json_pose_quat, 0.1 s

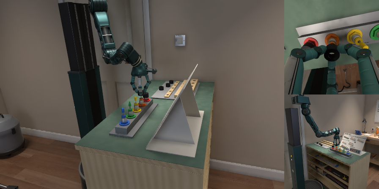R 446 -210 986, -1 0 -100, -60 -80 0, 27, tips 0 -21 152, 19 11 151, -19 11 152. Base. Camera 905 -1141 1332, -41 85 -33, 91 42 -7
{"arm": {"position": [0.446, -0.210, 0.986], "rotation": [0.002, 0.948, -0.318, -0.002], "gripper": 0.027, "thumb": [0.000, -0.021, 0.152], "index": [0.019, 0.011, 0.151], "middle": [-0.019, 0.011, 0.152]}, "base": [0.000, 0.000, 0.000]}

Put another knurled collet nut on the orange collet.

{"arm": {"position": [0.446, -0.211, 0.973], "rotation": [0.002, 0.948, -0.318, -0.001], "gripper": 0.012, "thumb": [0.000, 0.005, 0.136], "index": [-0.013, -0.007, 0.128], "middle": [0.014, -0.009, 0.128]}}
